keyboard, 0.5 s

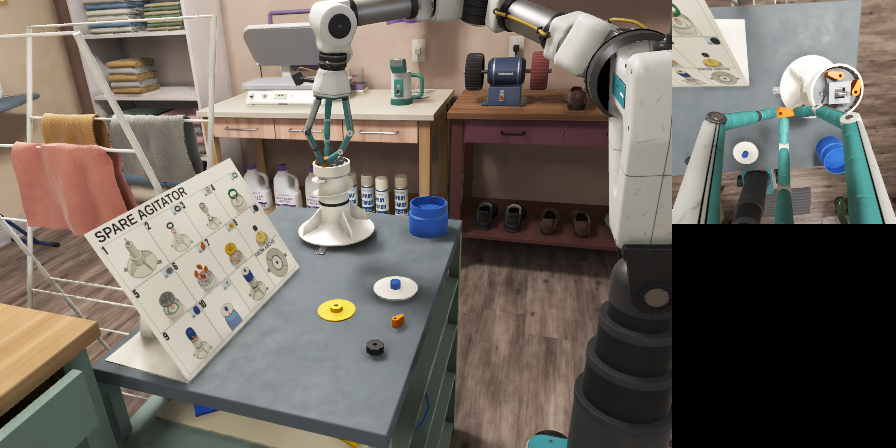R -40 348 1154, -11 99 8, 80 4 60, 15, tips 0 -18 199, 19 11 199, -1 1 198. Base. Camera 586, -3 41 91, 100 7 0

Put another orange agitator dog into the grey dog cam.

> d28 r26 w62 e6 j1 x15
